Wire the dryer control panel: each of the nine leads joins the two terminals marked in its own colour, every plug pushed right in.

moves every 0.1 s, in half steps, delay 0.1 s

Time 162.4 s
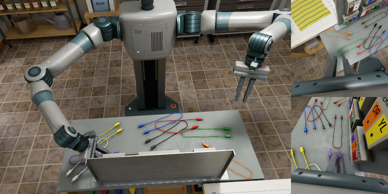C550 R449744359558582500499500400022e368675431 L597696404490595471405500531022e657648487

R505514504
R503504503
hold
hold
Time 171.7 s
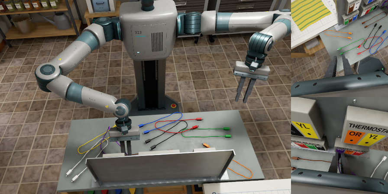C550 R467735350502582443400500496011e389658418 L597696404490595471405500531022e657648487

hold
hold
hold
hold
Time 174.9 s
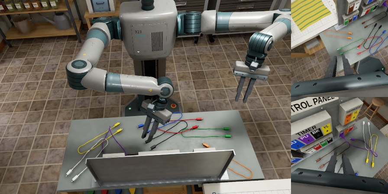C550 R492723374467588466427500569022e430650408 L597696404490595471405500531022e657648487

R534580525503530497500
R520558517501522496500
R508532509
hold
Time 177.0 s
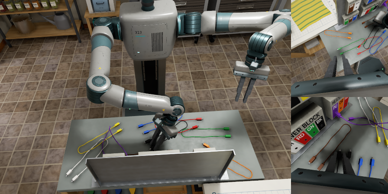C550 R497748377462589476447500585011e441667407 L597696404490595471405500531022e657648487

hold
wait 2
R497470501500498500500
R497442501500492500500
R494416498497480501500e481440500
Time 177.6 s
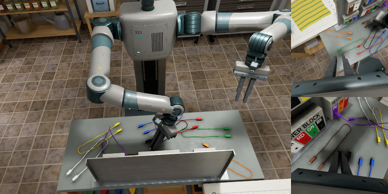C550 R497747377462589476446500584011e441667407 L597696404490595471405500531022e657648487

R489412495497466501500
R486422491499458504500
R486442490499454504500
R485462487499454504500
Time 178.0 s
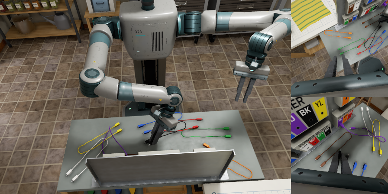C550 R496731376467588467430500571011e434654407 L597696404490595471405500531022e657648487

R485474487497452501500
R483480486497452501500
R483484488497452501500e443482508
R483490486497452501500e441486509
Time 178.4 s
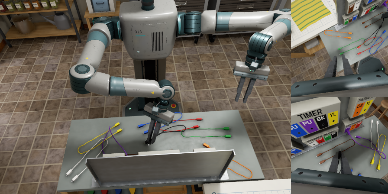C550 R493727373477588458412500548011e424651408 L597696404490595471405500531022e657648487

R482496484496452501500e438492510
R479502481496454501500e436498512
R478510476496454501500
R479524458498456499500
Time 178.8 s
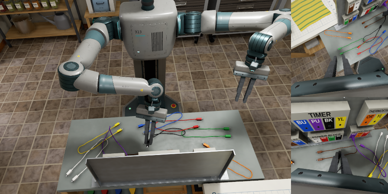C550 R490727370489586451402500521011e413649410 L597696404490595471405500531022e657648487

R483540440498460499500
R486546431498470499500
R492542437498482499500
R498526460
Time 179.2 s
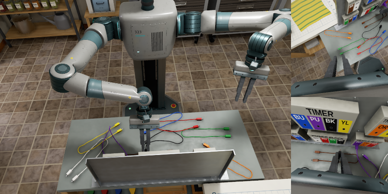C550 R488733360501586449400500499011e406655411 L597696404490595471405500531022e657648487

R500510481
hold
R497498503498500499500
hold
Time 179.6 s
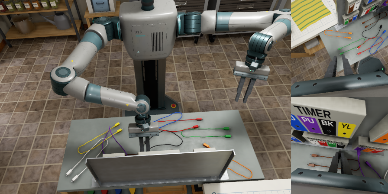C550 R488736356502586449400500497011e406657411 L597696404490595471405500531022e657648487

hold
hold
R499498496
R500498487e511494497
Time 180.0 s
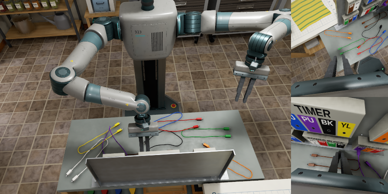C550 R488736356502586448400500497011e406657411 L597696404490595471405500531022e657648487

R499498483e511494497
R500498481e507500498
R498498480
R499498477
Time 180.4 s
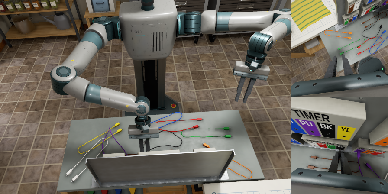C550 R488736353502586449400500497011e407656411 L597696404490595471405500531022e657648487

R498498472
R497498468
R498498472
R497498476
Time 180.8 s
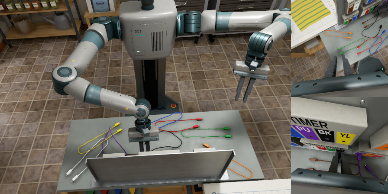C550 R488736351502587451400500497011e409657410 L597695405490595471405500531022e657648487

R497498491
R496498505
R496498507
R498498508
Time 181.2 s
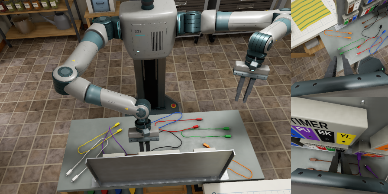C550 R488736351502586449400500497011e408657410 L597696404490595471405500531022e657648487

hold
hold
hold
R496498505500500500511
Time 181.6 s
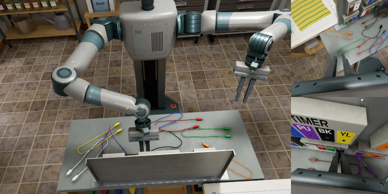C550 R488736351502585448400500497011e407657410 L597696404490595471405500531022e657648487

hold
hold
hold
R499494504 L496500501500502500510
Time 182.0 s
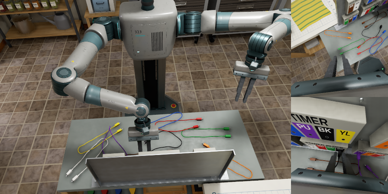C550 R488736351502585448400500497022e407657411 L597696404490595471405500531022e657648487

R495478515e499480502 L487508494498510499500
R489456530502498501500 L476518489496522501500
R469436547502496501500 L465528485493532502500
R446426559504494499500 L458534487492540504500
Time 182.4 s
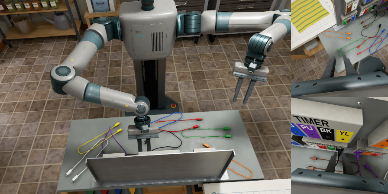C550 R487732354502586448400500496022e404652412 L595698403488595471408500539032e657649486

R422430564506492500500 L452538494492544506500
R405438563508490500500 L450538499492544506500
R393448561510488501500e389466560 L449538503492544506500e500512494
R387452559510486501500e386470570 L448538507492544506500e499510491
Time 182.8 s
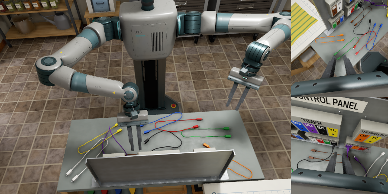C550 R474720365505587451400500491022e387645420 L587705401477593471421499561032e657652485

R384456558510486501500e386476578 L448538507491546508500
R380458557510486503500 L450540506493546508500
R380460557510486503500 L451540497493546508500
R382460558510486503500 L449540489495544509500
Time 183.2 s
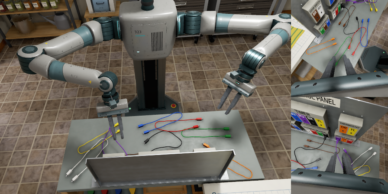C550 R453712374508590457402500482022e366642435 L578712402465590475441499581032e657654482

R382460558510486501500 L449538474495544509500
R382460556512486502500e415502599 L450538457495544509500
R382460556511486504500e423504600 L452538437495546509500
R382460556510488503500e431508600 L453540421495546509500
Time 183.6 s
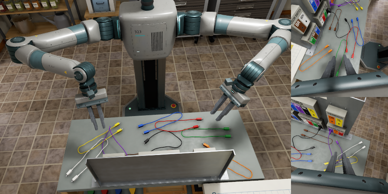C550 R433705384511592463404500474022e350643453 L569719396455588484465499594032e652657471

R384462556510488503500 L456542407497544510500
R387460555510488503500 L455542400498544508500
R399464548509488505500 L460542400498544508500e414536384
R416470541507490504500 L466542408498542508500e409538388
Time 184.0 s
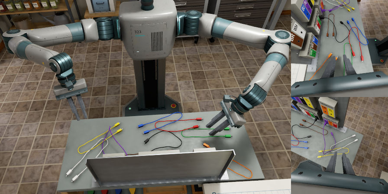C550 R413699394512594469406501466022e339646471 L561727380447585497492499600032e640662451

R448482526 L476540430498536508500e422534413
Re493504515 L486536456498530508500
L496522480499518504500
L500508494
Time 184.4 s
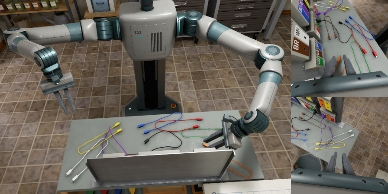C550 R404696397512595471407500463022e337648476 L557734368444582509514499599032e629667439

R503498505
hold
hold
hold
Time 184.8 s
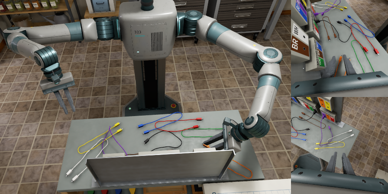C550 R404696398511595471407500463022e337647476 L557735367444582510516499599032e628667439

hold
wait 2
R504498501 L502498501
hold
hold
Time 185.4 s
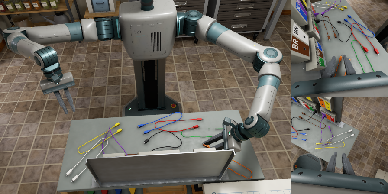C550 R404696398511595471407500463022e337647476 L557735367444582509516499599032e628667439

L501498503
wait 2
L499524504
L494550506
L494562506
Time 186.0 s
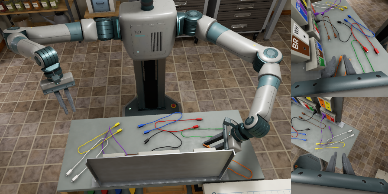C550 R404696398511595471407500463022e337647476 L557737367444582509516500599032e628669439

L496554505
L499538502497500501500
L501524503
hold
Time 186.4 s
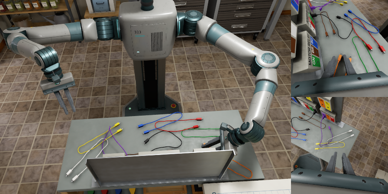C550 R404696397511595471407500463022e337647476 L556746368443582509516500599032e628674439

L501502503500500500500
hold
L499498502500500500468
hold
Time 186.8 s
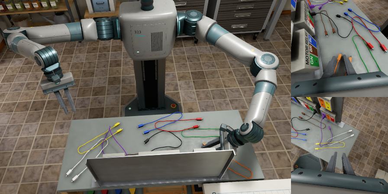C550 R404696397511595471407500463022e337647476 L556747368443582509516500599032e627674438

hold
hold
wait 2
L496472505500496500500
L487444507500488500500
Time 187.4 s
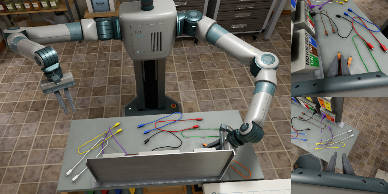C550 R404696397511595471407500463022e337647476 L556747368443582509516500599011e628674439

L469420511500476500500
L452418521500464500500e528446523
L438426525500458500500
L431438527500454500500
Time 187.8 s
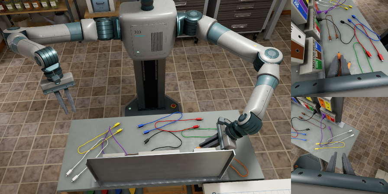C550 R404696398511595471407500463022e337648476 L550735370443582500500500600011e633665443

L427452526501452503500
L425462525501452503500
L425468525501452503500
L423470525499452502500
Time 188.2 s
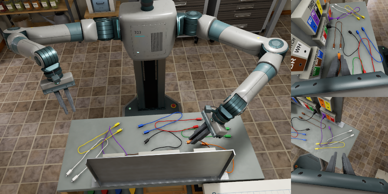C550 R404696397511595471407500463022e337648476 L538727374445582484471500596011e634657444

L420474523499452502500e465442472
L418478523500452500500
L417480518502452501500
L417484516502452501500
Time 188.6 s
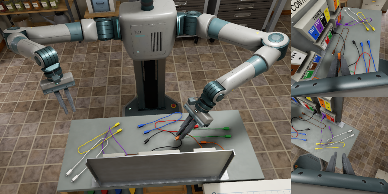C550 R404696398511595471407500463022e337647476 L523722377452582468445501584011e626647439

L415486511499452502500
L410488506499452502500
L405492502499450502500
L401498497500450500500e364496425
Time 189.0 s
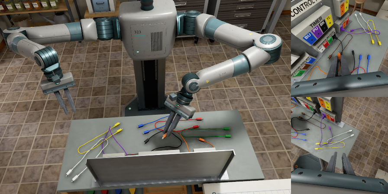C550 R404696397511595471407500463022e337647476 L508721379463582456424500565011e610645427

L394504490500450500500e347500428
L388508484498452499500e334504434
L384512477497452501500e327516444
L379516471497452501500e319518457
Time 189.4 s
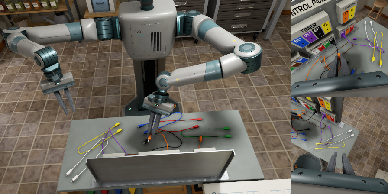C550 R404696397511595471407500463022e337647476 L489722377478582448408500539011e582645415

L382524462499454502500
L386530454499458502500
L399538442499462502500
L414544432497466501500
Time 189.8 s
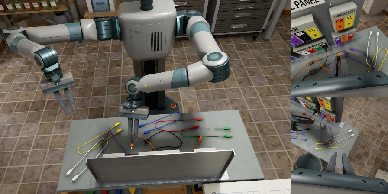C550 R404696397511595471407500463022e337647475 L468726369493582444401500513011e552651411

L442544430498474499500e393546507
L469540438498484499500
L490524459497492501500
L502512480
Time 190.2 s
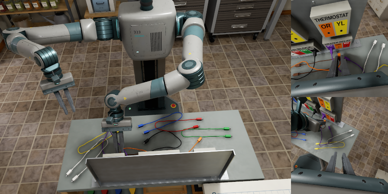C550 R404696397511595471407500463022e337647475 L457734358502582443400501497011e537658412

hold
hold
hold
hold
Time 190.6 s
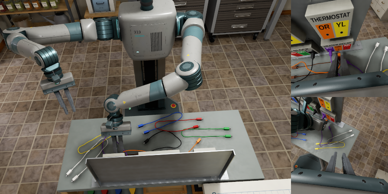C550 R404696398511595471407500463022e337647475 L457735356502582443400500497011e537659412

L502498494
L504498489
L503498482
L503496482
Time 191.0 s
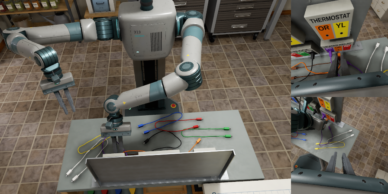C550 R404696397511595471407500463022e337647475 L457735355502582443400500497011e537659412

L502496480
L503496478
L505498470
L505498464
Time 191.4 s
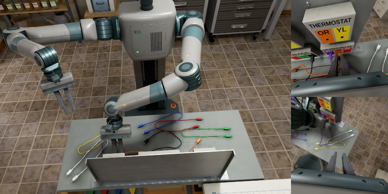C550 R404696398511595471407500463022e337647475 L457735352502583444400500497011e536660412

L505498464
L504500472
L504498493
L504498508e504494499
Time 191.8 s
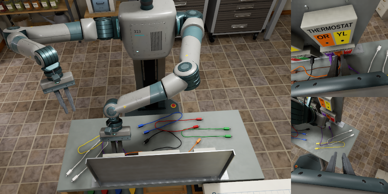C550 R404696398511595471407500463022e337647475 L457735350502583445400500497011e535661413

L503498509e500490500
L503498509e500498500
Le496500501
hold
